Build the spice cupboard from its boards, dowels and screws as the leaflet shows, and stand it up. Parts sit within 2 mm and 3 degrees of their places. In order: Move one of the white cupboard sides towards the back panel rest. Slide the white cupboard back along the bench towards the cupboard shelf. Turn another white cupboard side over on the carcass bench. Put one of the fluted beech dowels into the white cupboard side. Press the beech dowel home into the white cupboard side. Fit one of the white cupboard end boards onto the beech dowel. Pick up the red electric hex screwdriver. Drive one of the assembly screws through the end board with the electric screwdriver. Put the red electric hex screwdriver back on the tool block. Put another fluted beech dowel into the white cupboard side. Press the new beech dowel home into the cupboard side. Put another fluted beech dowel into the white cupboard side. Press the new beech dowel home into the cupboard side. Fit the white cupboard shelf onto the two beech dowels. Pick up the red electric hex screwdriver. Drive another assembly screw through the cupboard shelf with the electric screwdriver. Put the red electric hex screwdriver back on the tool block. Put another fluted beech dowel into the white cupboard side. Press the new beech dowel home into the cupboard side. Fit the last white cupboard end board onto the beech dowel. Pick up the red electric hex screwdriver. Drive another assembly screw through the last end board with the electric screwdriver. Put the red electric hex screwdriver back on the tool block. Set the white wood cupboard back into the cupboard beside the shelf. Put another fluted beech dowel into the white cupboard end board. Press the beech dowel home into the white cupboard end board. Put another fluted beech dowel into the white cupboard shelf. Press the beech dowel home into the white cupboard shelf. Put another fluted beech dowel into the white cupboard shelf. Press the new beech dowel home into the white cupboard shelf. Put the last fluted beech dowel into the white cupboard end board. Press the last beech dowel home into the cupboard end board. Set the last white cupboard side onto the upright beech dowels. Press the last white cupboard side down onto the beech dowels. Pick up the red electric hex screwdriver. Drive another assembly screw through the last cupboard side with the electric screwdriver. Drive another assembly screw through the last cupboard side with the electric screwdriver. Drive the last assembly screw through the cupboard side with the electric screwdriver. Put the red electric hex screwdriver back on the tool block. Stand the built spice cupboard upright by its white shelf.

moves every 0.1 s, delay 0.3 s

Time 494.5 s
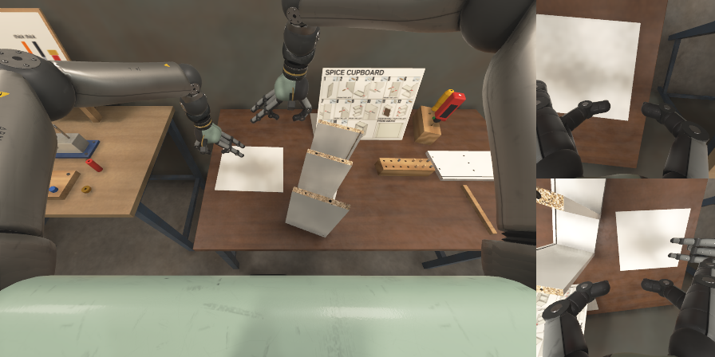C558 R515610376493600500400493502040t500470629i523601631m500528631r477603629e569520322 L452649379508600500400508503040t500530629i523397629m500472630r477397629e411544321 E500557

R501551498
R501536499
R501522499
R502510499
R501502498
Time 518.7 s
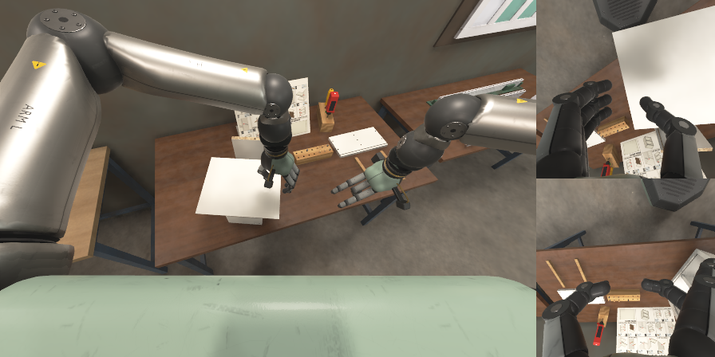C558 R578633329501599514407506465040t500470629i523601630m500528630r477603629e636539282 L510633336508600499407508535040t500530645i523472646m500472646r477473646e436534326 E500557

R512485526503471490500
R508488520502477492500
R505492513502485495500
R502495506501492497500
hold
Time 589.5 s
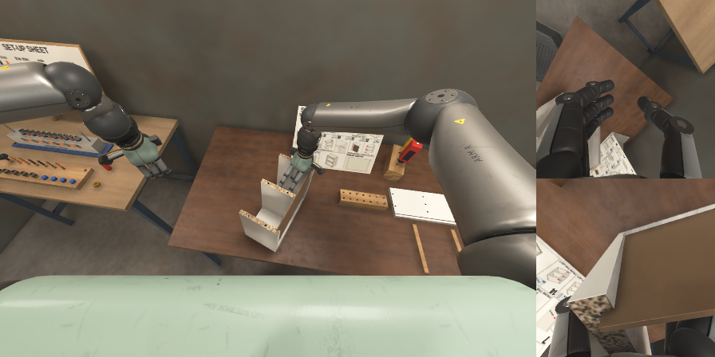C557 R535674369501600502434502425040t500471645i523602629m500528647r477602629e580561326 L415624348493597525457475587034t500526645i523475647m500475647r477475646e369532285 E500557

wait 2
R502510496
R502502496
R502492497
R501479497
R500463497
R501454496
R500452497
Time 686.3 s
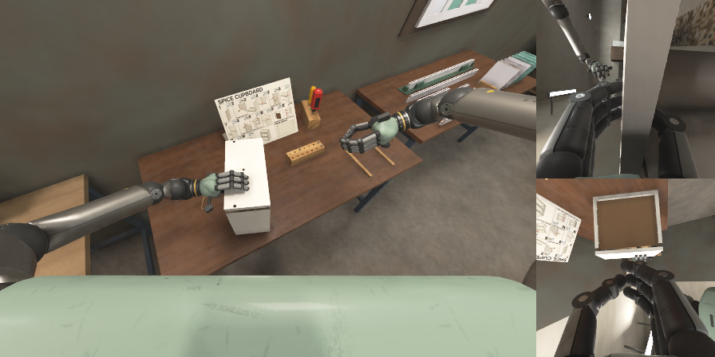C558 R565621365413548492509500400000t500492644i523502646m500506647r477502646e629546293 L481645341600500509499600503009t500517645i523489646m500490646r477490645e377597274 E500557

L500499499501500501500
L500501498502499501500
L500502498
Rt500503499m500496499 L500503498
L500503499
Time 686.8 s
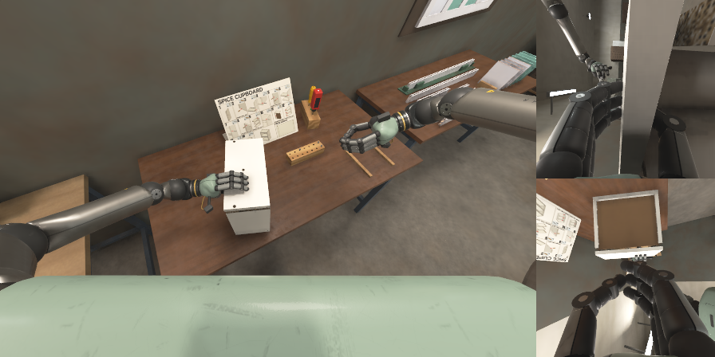C558 R565621365413548492509500400000t500492644i523502646m500506647r477502646e629546293 L481646341600501509499600503009t500517645i523490646m500490646r477490646e377597274 E500557

L500503499
L500503499
L500503499
R499499499
hold
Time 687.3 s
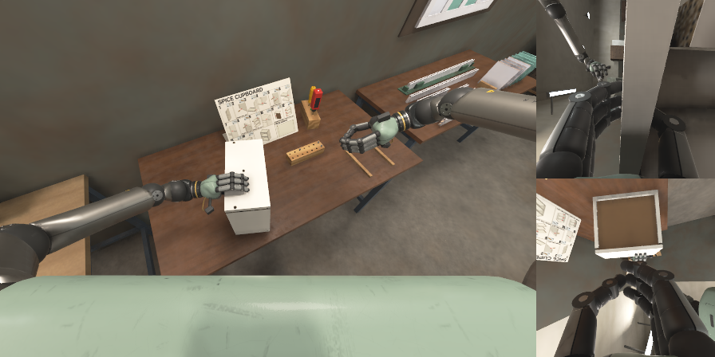C558 R565621365413548492509500400000t500492644i523502646m500506647r477502646e629546294 L481647342600501510499600504009t500517645i523489646m500490646r477490646e378598274 E500557

hold
L500501499t500474487i500519491m500515493r500511496
L500500499t500494498i500505498m500504499r500503499
Rt500502499 Lt500501500i500499500m500499500r500499500
hold
Lt500500499r500499500
Lt500500499i500500499m500500499
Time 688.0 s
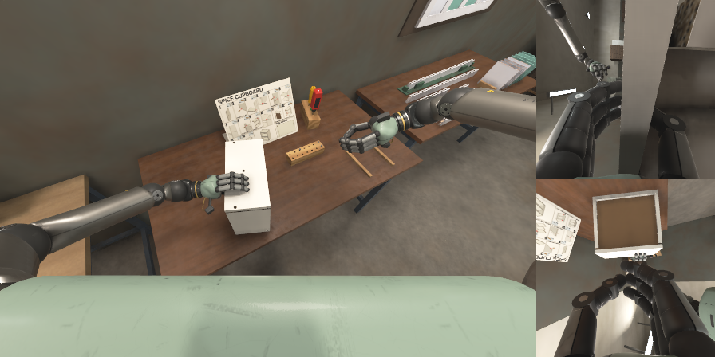C557 R565621365413548492509500400000t500492644i523502646m500506647r477502646e629546294 L481647342600501510499600504012t500518645i523488646m500488646r477489646e378598274 E500557

Lt500503500i500497500m500497500r500497500
Lt500508500i500490500m500490500r500490500
Lt500512500i500485500m500485500r500486500
Lm500487500r500487500
Lt500506500i500493500m500492500
Lt500502500
hold
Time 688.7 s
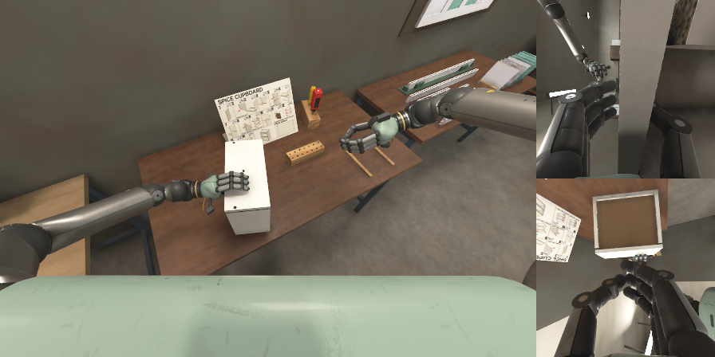C558 R565621365413548492509500400000t500492644i523502646m500506647r477502646e629546294 L481648342599501510498600505032t500526645i523476646m500477646r477478646e378598274 E500557

hold
hold
L499500498
hold
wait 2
R490500494501500496500 L489499498
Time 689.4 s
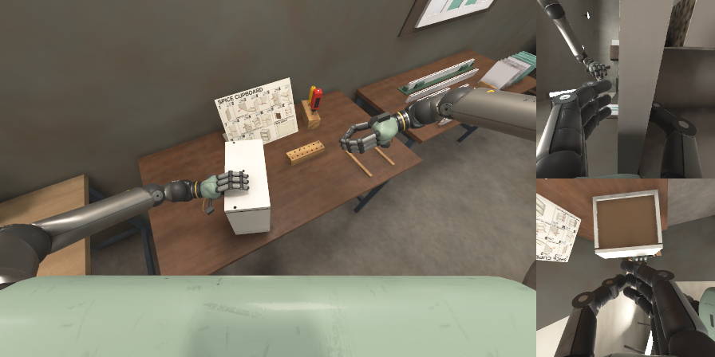C558 R565621365413548492509500400000t500492644i523502646m500506647r477502646e629546294 L481648341599501510498600505041t500530645i523472646m500472646r477472646e378598274 E500557

R478501488501500492500 L477499497
R465502481501500487500 L466498496
R454503475502500483500e498488501 L460498495
R447503471502500480500e493488507 L458496495
R444504470502500478500 L461490496
R442505470502500477500 L475470499501500501500
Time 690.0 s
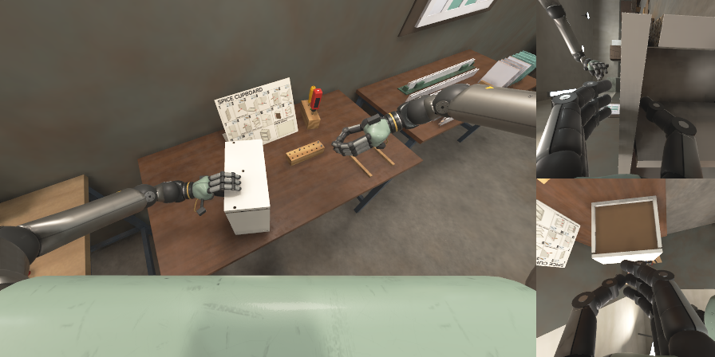C558 R556622361419558493509500400000t500492644i523502646m500506647r477502646e629542292 L472648340599501510498600505041t500530645i523472646m500472646r477472646e374595271 E500557

R442505470502500477500 L490454503503501504500e483469494
R443505470502500478500 L503459511510502513500
R444505470502499479500 L511475520517503521500
R443506469502499479500e416477542 L514487524520505525500
R445506470502500479500e406482535 L513494525520506526500
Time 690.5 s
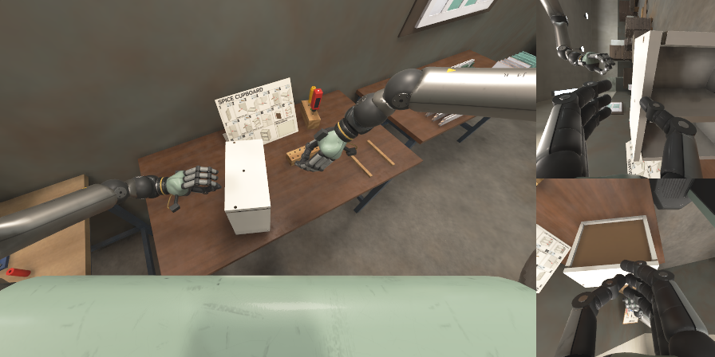C557 R527625345449586495509500400000t500492644i523502646m500506647r477502646e619534304 L457636340599504510495600507041t500530645i523472646m500472646r477472646e367583266 E500557

R450505473502500480500e407490524 L513497525519508526500
R455504474502500483500 L515497524518511526500
R467503480501500488500 L516496526518513527500
R481502487501500492500 L517497525516514527500
R492501493 L519497526515516527500
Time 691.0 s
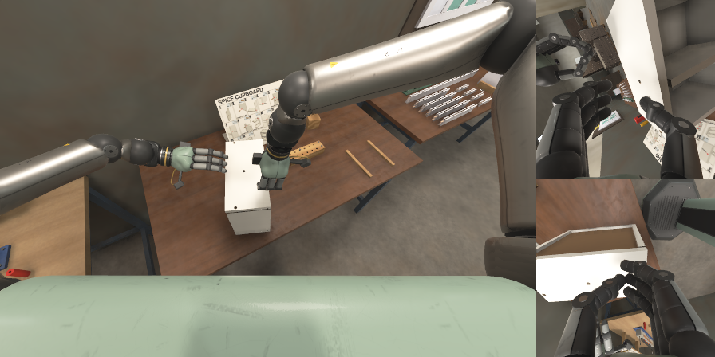C558 R499629330486599499510500401000t500492644i523502646m500506647r477502646e575524322 L463630353590543509457580542041t500530645i523472646m500472646r477472646e368572277 E500557

R499500497 L518497527513517526500
L517497527512518526500
L516498526510519526500e555469548
L516498525508521526500e565466545
L516498525506522526500
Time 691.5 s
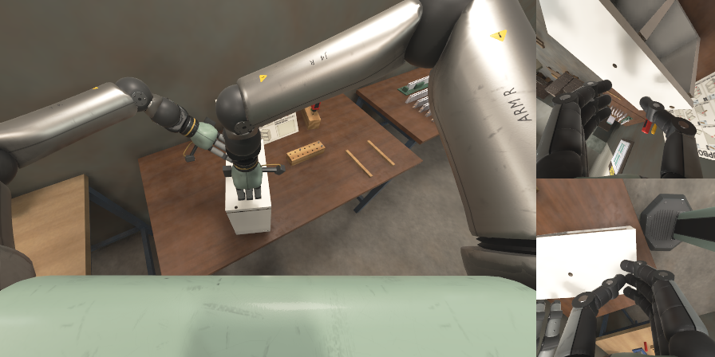C558 R488630324500600501510501401000t500492644i523502646m500506647r477502646e555523323 L471630367562578506445537575041t500530645i523472646m500472646r477472646e383562302 E500557

L517499525504522525500e582470533
L517500523502521523500e589468522
L514498519501517519500e582477512
L509496514501511514500e561489504
L505498506501506507500e535499501
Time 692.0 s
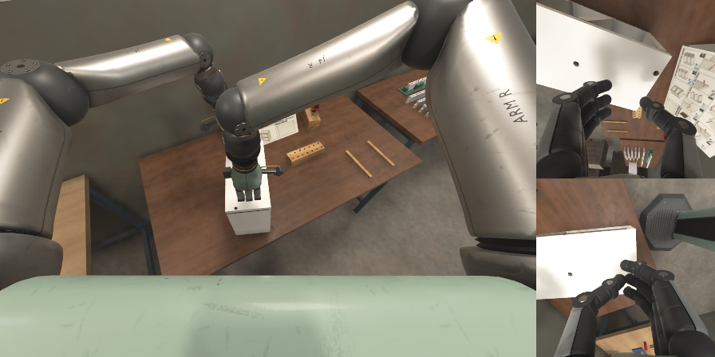C558 R488632324500600500510501401000t500492644i523502646m500506647r477502646e554524323 L478631382520598502471504596041t500530645i523472646m500472646r477472646e418546323 E500557

hold
hold
hold
hold
hold
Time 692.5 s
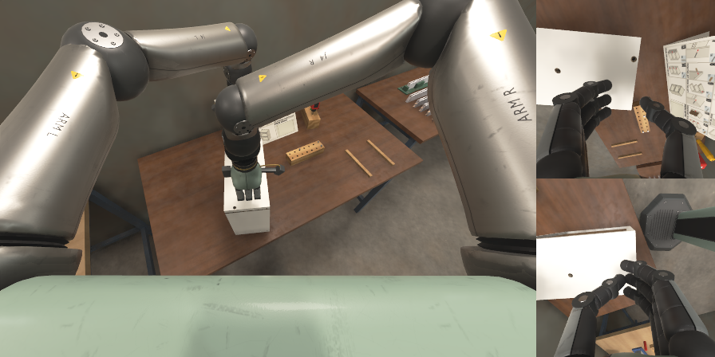C558 R487630324499600501510501401000t500492644i523502646m500506647r477502646e553523323 L481630389499600501490499599041t500530645i523472646m500472646r477472646e442538326 E500557

R502499499 L502499497
R503500499 L502499497
hold
hold
R498502497500500499500 L499501498499500500500
